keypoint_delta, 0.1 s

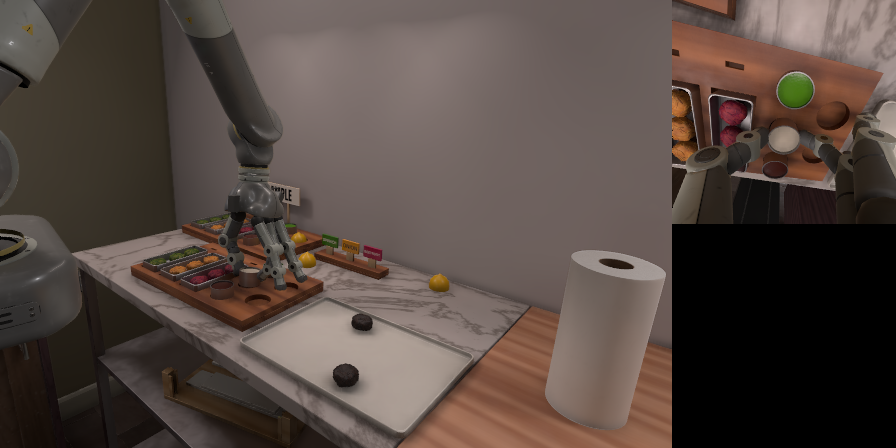R -162 337 815, -3 99 -12, 88 -3 -48, 36, tips 0 -31 175, 30 102 174, 0 28 178, -30 95 176. Base. Camera 392, 1 28 96, 100 -3 0

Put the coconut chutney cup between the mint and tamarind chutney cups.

R496503493519500506494501520t500526490i500506496m500460482r500500500 B500500500
